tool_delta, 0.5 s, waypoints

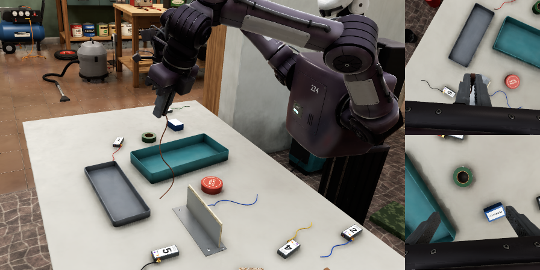R -116 458 1202, 0 100 0, -27 0 96, 110. L -72 314 739, -27 94 21, 59 0 80, 7. Base. Camera 616, 3 45 89, 100 -7 0

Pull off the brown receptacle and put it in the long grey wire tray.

R500500500500500500500 L501501499500500500493 B570480448
